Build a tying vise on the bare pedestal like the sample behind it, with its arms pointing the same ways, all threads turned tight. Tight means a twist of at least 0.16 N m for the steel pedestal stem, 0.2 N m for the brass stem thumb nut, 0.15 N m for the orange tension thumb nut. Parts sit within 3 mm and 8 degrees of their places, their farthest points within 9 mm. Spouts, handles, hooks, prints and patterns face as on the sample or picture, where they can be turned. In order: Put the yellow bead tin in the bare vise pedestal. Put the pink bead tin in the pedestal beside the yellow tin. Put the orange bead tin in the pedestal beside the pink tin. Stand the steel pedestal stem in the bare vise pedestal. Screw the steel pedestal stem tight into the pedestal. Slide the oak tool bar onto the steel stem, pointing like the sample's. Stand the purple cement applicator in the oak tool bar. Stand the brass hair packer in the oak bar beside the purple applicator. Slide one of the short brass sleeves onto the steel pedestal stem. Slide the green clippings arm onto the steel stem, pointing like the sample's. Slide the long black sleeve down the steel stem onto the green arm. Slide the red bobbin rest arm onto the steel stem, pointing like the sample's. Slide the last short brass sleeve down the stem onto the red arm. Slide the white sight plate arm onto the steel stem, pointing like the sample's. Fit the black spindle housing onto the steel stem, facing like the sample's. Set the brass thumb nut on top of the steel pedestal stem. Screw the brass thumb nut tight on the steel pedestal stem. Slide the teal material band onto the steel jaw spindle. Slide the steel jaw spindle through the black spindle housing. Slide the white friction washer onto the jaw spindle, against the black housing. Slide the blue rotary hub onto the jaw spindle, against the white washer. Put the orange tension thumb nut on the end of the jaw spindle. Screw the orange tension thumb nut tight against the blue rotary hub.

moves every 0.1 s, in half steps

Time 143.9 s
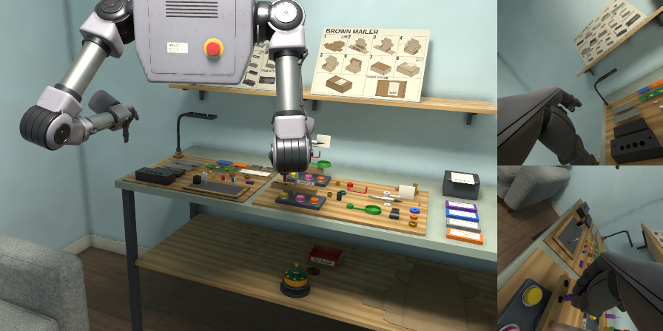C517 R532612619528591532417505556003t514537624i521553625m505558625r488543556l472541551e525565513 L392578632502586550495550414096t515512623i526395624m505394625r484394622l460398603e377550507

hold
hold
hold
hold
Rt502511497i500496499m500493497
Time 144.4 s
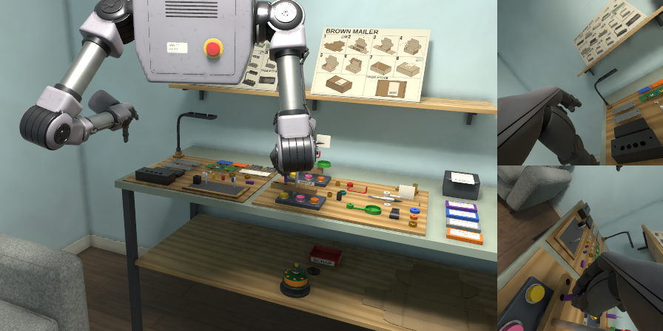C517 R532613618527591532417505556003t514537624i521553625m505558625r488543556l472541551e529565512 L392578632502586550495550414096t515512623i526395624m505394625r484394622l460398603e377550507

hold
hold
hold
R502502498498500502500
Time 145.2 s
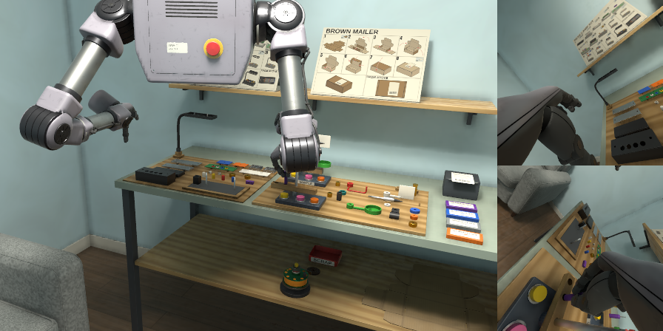C517 R533614618525592530417505555003t515538625i521553626m505558625r488543556l472541551e531565513 L392578632502586550495550414096t515512623i526395624m505394625r484394622l460398603e377550507

R498506500
R500504500
hold
hold
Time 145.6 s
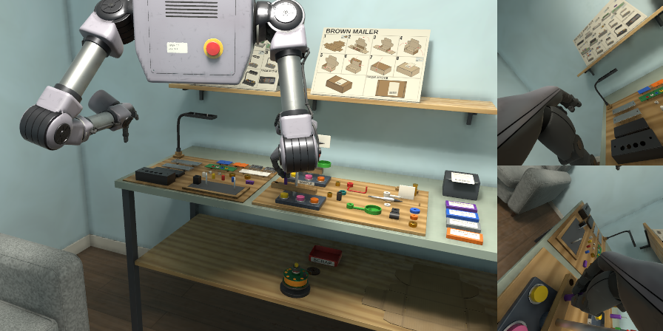C517 R533614618525592530417505555003t515538625i521553626m505558625r488543556l472541551e530565513 L392578632502586550495550414096t515512623i526395624m505394625r484394622l460398603e377550507

hold
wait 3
R500506500
R500514500
R498516498
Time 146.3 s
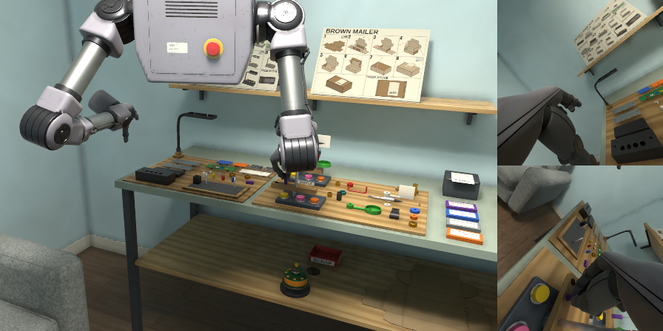C517 R533616618525592530417505555003t515538625i521553626m505558625r488543556l472541551e530565513 L392578632502586550495550414096t515512623i526395624m505394625r484394622l460398603e377550507

R498512498
R500508498
hold
Rt500511496m500493496
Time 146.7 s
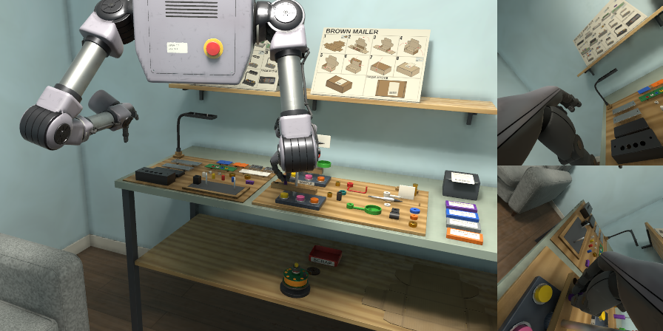C517 R533618618525592530417505555003t515538625i521553626m505558625r488543556l472541551e530565513 L392578632502586550495550414096t515512623i526395624m505394625r484394622l460398603e377550507

hold
Rt500508497i500497499m500495497
Rt501503499i500499499m500498499
Rt501500500i500501500m500500501
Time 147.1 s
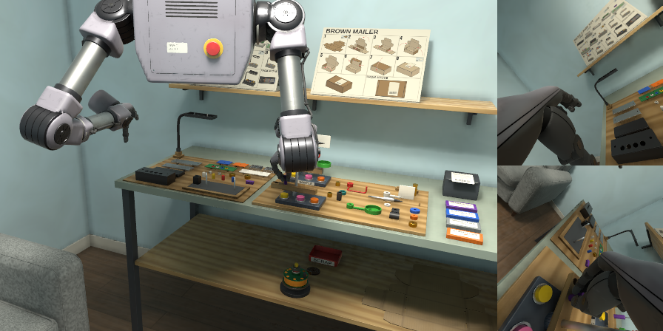C517 R533618618525592530417505555004t515537624i521554625m505558625r488543556l472541551e530565513 L392578632502586550495550414096t515512623i526395624m505394625r484394622l460398603e377550507

Rt501500500m500501500
Rt500499500i500501500m500501500
Rt500499500i500501500
Rt500497500i500504500m500503500
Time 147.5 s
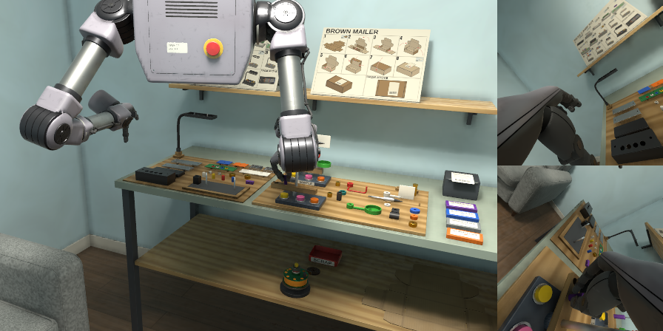C517 R533618618525592530417505555007t515535625i521555626m505560625r488543556l472541551e530565513 L392578632502586550495550414096t515512623i526395624m505394625r484394622l460398603e377550507

Rt500494500i501509500m500506500r500499503l500499502
Rt500494500i501509500m500507500r500499505l501498505
Rm500504500r500499505l501498506
Rm500501500r500499505l500498505
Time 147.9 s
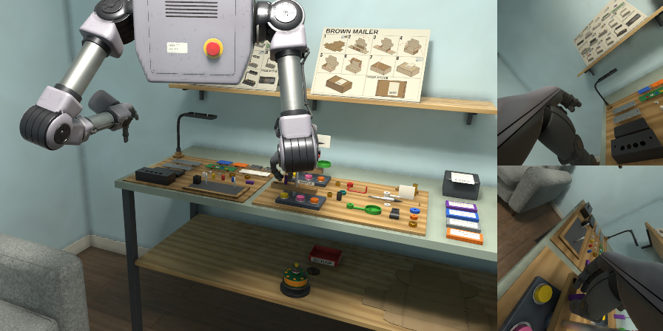C517 R533618618525592530417505555021t515529625i522564625m505566625r488542561l473538556e530565513 L392578632502586550495550414096t515512623i526395624m505394625r484394622l460398603e377550507

Rm500498500r500499505l500499503
Rr500499504l500500502
Rm500499500r500499503
Rl500500501
hold
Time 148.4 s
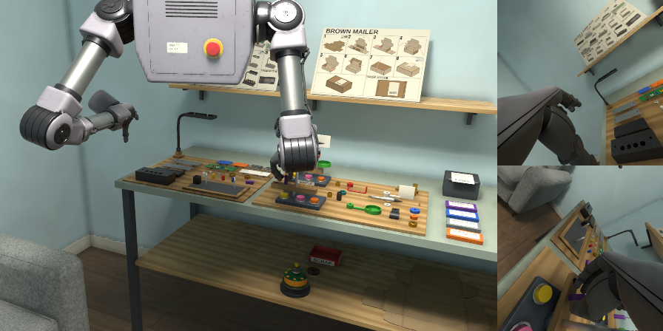C517 R533618618525592530417505555020t515529625i522565626m505565625r489540566l473538559e530565513 L392578632502586550495550414096t515512623i526395624m505394625r484394622l460398603e377550507

hold
hold
R500484500t500498500i500501500m500501500
R500466502500502500500t500496500i500504500m500503500
R502454516500512502500m500503500
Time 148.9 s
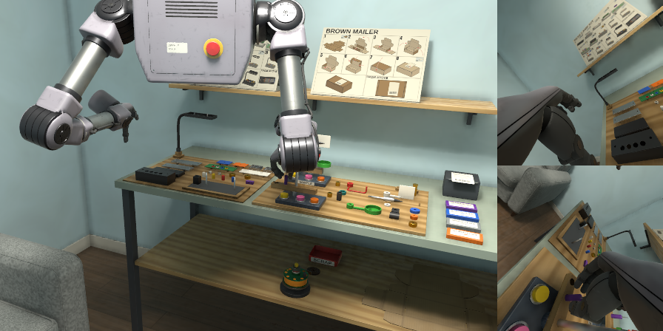C517 R533614618526592530417505556023t515527625i522566626m505566625r489540566l473538559e530565513 L392578632502586550495550414096t515512623i526395624m505394625r484394622l460398603e377550507

R503450533501524504500i500502500
R508454546501534504500
R517458553501540504500
R528460559499546506500
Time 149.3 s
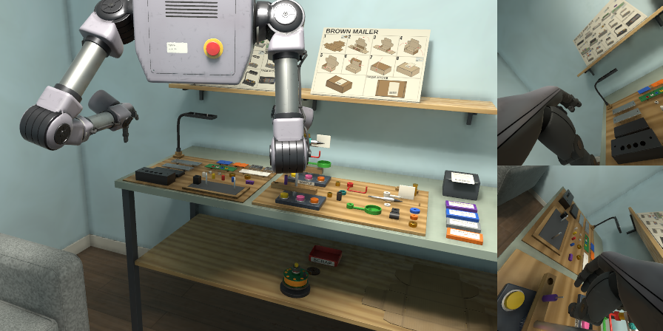C517 R534605626529593525431502573028t515525625i522568626m505568625r489540566l473538559e524568520 L392578632502586550495550414096t515512623i526395624m505394625r484394622l460398603e377550507

R543460563499552506500
R564460564501558506500
R583464558501562506500
R600472549501562506500
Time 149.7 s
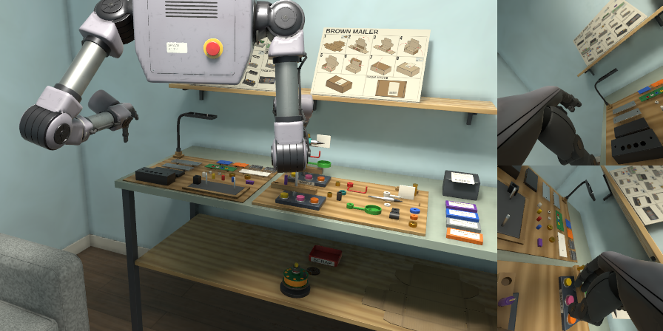C517 R547597638531594512466499594028t515525625i522568626m505568625r489540566l473538559e529572535 L392578632502586550495550414096t515512623i526395624m505394625r484394622l460398603e377550507

R608482538501558506500
R612490524501554504500
R615496517501550504500
R616502509501546504500
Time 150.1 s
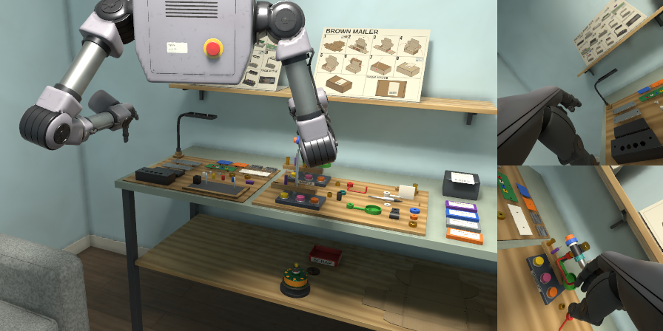C517 R570594644529596501505498600028t515525625i522568626m505568625r489540566l473538559e550568542 L392578632502586550495550414096t515512623i526395624m505394625r484394622l460398603e377550507

R615508502501542504500
R616512496501540504500
R614514494501538504500
R615518490500534502500
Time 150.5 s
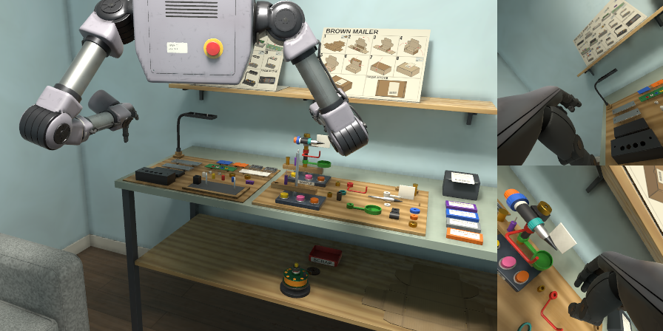C517 R593596644524597493534498594028t515525625i522568626m505568625r489540566l473538559e569559543 L392578632503586550495550414096t515512623i526395624m505394625r484394622l460398603e377550507

R613520488500532502500
R611522486502530502500
R609524483502526502500
R610530481500522502500
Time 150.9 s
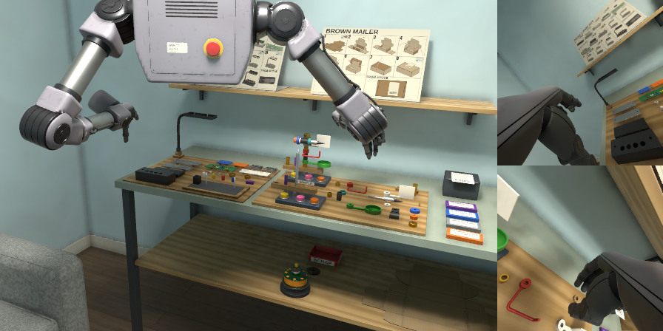C517 R617601641520597489554499584028t515525625i522568626m505568625r489540566l473538559e580550544 L392578632502586550495550414096t515512623i526395624m505394625r484394622l460398603e377550507

R606530479500520502500
R606536477502518502500
R604538477502516500500
R600546476500512500500
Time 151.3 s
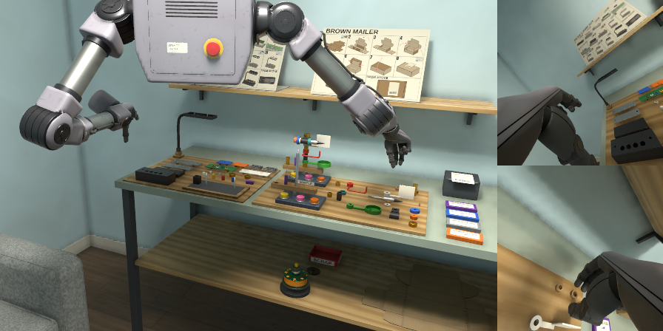C517 R640608636516598487565500576028t515525625i522568626m505568625r489540566l473538559e584546549 L392578632502586550495550414096t515512623i526395624m505394625r484394622l460398603e377550507

R592550477500508500500
R572554480500506500500
R546550486
R521532495
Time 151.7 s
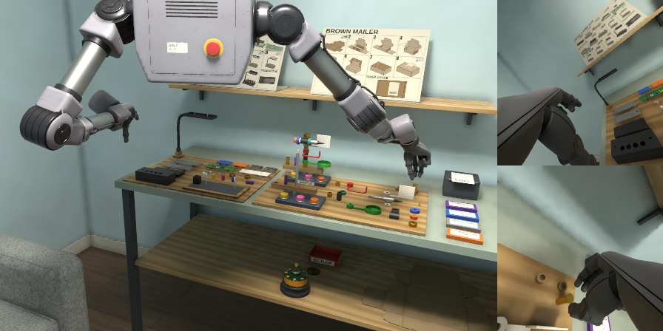C517 R655618632514598486568500573028t515525625i522568626m505568625r489540566l473538559e582548560 L392578632502586550495550414096t515512623i526395624m505394625r484394622l460398603e377550507

R504514501
hold
hold
R500500500
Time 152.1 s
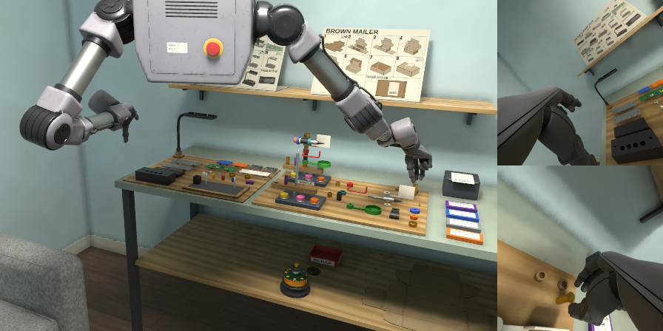C517 R656620632515598486568500573028t515525625i522568626m505568625r489540566l473538559e581548561 L392578632502586550495550414096t515512623i526395624m505394625r484394622l460398603e377550507

R500500500
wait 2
R498514500
R498528500
R498532502
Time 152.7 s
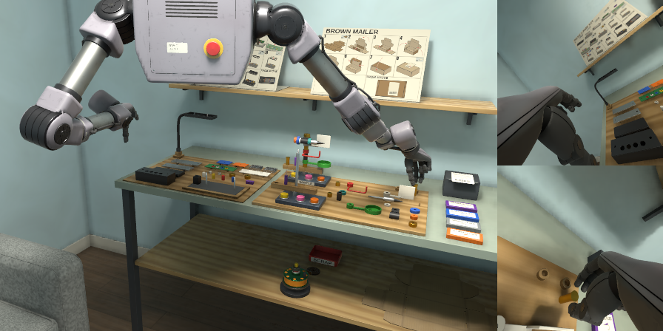C517 R656624632515598486568500573028t515525625i522568626m505568625r489540566l473538559e580549563 L392578632502586550495550414096t515512623i526395624m505394625r484394622l460398603e377550507

R500526502
R502522500
R500522500
R498516500
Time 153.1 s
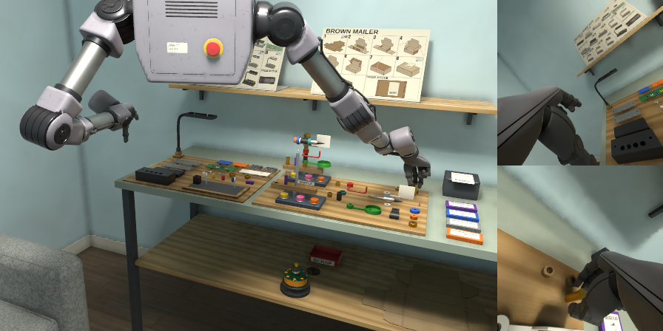C517 R656628632515598486568500573028t515525625i522568626m505568625r489540566l473538559e578550568 L392578632502586550495550414096t515512623i526395624m505394625r484394622l460398603e377550507

hold
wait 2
Rt500503500i500498500m500498500
Rt500506500i499494500m500495500
Rt500506500m500495500
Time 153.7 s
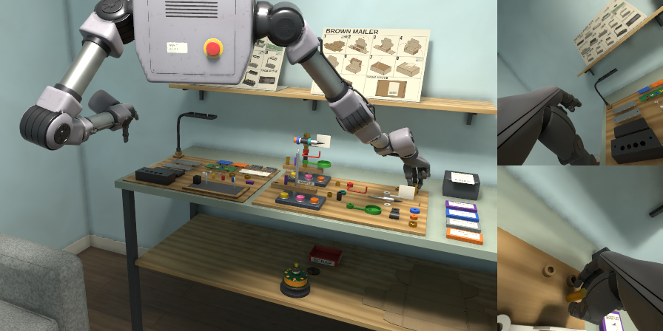C517 R656629632515598486568500573023t515528625i522566626m505566625r489540566l473538559e577550569 L392578632502586550495550414096t515512623i526395624m505394625r484394622l460398603e377550507

Rt500506500i499494500m500495500
Rt500505500i499494500m500495500
Rt500505500i499494500m500495500
Rt500505500i499494500m500495500
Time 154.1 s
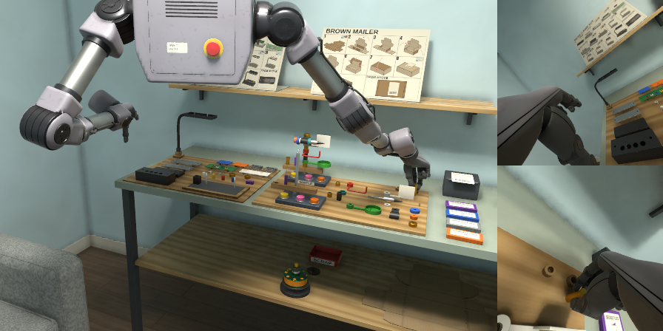C517 R656629632515598486568500573010t515534625i521559626m505560626r489540566l473538559e577550569 L392578632502586550495550414096t515512623i526395624m505394625r484394622l460398603e377550507

Rt500502499i500498499m500499499
Rt501506498i500497499m500498499r500500499
Rt501511496i500495498m500496498r500500497l500500498
Rt501513496i499493498m500495498
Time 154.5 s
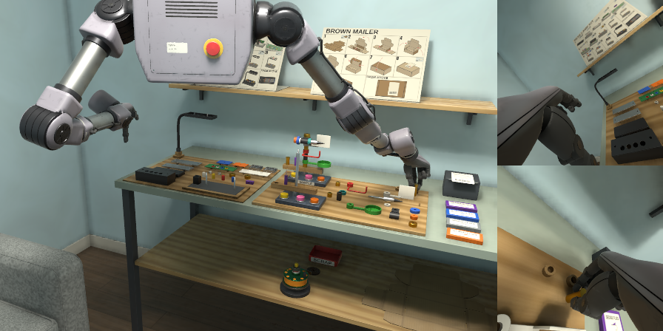C517 R656629632515598486568500573008t515535624i521558626m505559625r489540565l473538559e577550569 L392578632502586550495550414096t515512623i526395624m505394625r484394622l460398603e377550507

Rr500500497l500500497
Ri499493497m500494497r500500497
Rl500500498
Rr500500497l500500498
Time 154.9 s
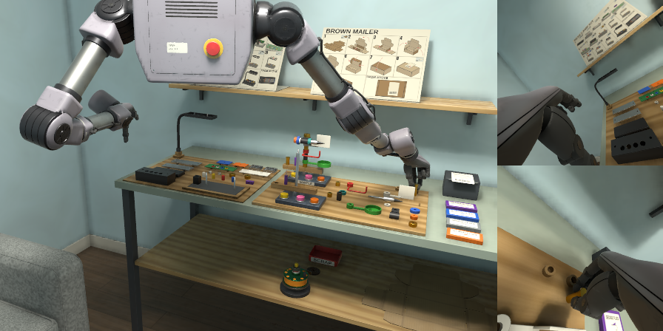C517 R656629632515598486568500573007t515536624i521557625m505558625r489540561l473538556e577550569 L392578632502586550495550414096t515512623i526395624m505394625r484394622l460398603e377550507

R500496500
R500482500r500501497l500501498
R500464502
R490448517500492500500r500501498l500501498
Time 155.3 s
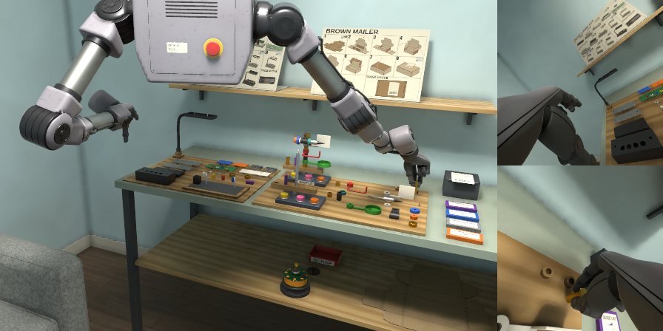C517 R656625632515598486568500573007t515535624i521557625m505558625r488541558l473538554e579550566 L392578632502586550495550414096t515512623i526395624m505394625r484394622l460398603e377550507

R471438532500480500500
R440444536500472500500
R413454532500466500500r500501499l500501499
R394464521500466500500
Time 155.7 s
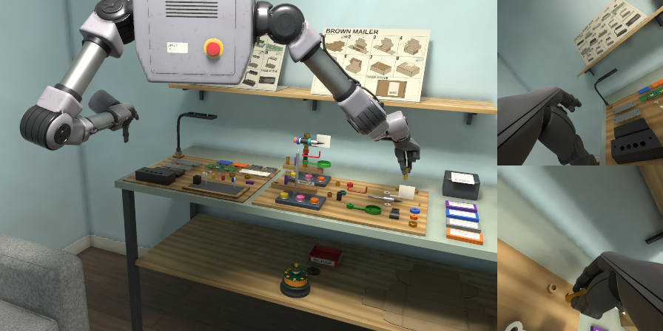C517 R645614639519598489554499584007t515535624i521557625m505558625r488542557l473539552e582548555 L392578632502586550495550414096t515512623i526395624m505394625r484394622l460398603e377550507

R389470516500468502500
R387474510500468502500
R386478506500468502500
R383482501500468502500
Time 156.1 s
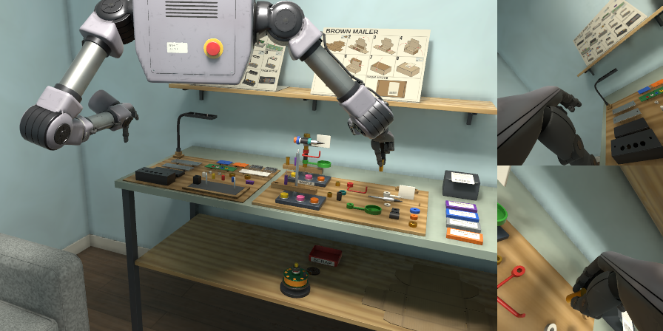C517 R621608641521598493533500594007t515535624i521557625m505558625r488542556l472540552e583547543 L392578632502586550495550414096t515512623i526395624m505394625r484394622l460398603e377550507

R387486498498470502500
R385486498498470500500
R385488496500470502500
R384492493500470502500
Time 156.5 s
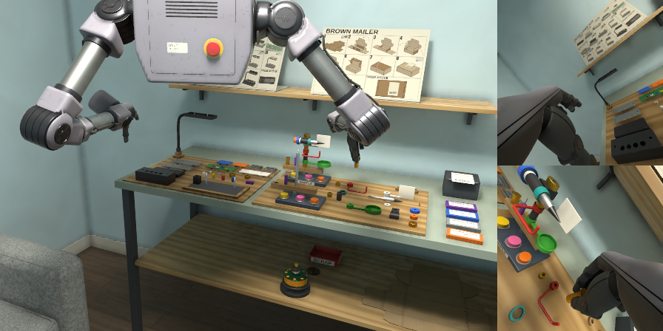C517 R597605641522597497512500599007t515535624i521557625m505558625r488542556l472540552e578551537 L392578632502586550495550414096t515512623i526395624m505394625r484394622l460398603e377550507

R386494490500470502500
R386494490500470500500
R385496487500470500500
R387500486500470502500
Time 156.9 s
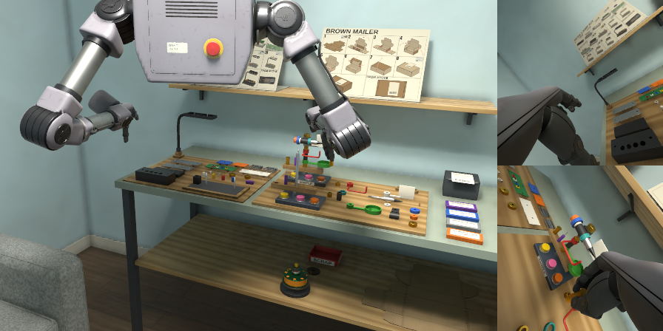C517 R573603638523597502490500600007t515535624i521557625m505558625r488542556l472540552e564560533 L392578632502586550495550414096t515512623i526395624m505394625r484394622l460398603e377550507

R389502484500470502500
R389504482498470500500
R386508477498470500500
R391512474500470502500
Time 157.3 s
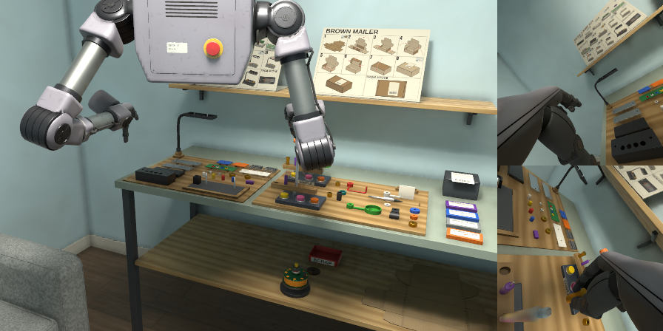C517 R550604635522597506469501595007t515535624i521557625m505558625r488542556l472540552e540569530 L392578632502586550495550414096t515512623i526395624m505394625r484394622l460398603e377550507

R393518468500468502500
R400528461498466500500
R411536457498466500500
R439540459500472500500
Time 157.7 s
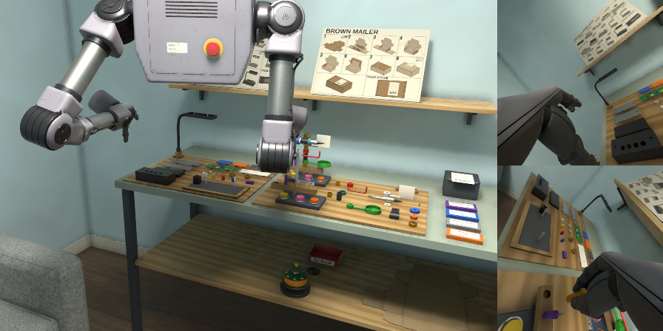C517 R529609627520597511448501585007t515535624i521557625m505558625r488542556l472540552e514570526 L392578632502586550495550414096t515512623i526395624m505394625r484394622l460398603e377550507

R473534466500480500500
R493520481
R499508494500496502500
hold
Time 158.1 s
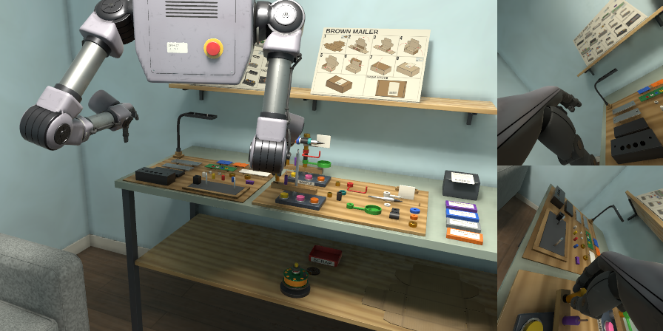C517 R525614623519597513440501580007t515535624i521557625m505558625r488542556l472540552e512568522 L392578632502586550495550414096t515512623i526395624m505394625r484394622l460398603e377550507

hold
hold
hold
hold
R500502498501500506500
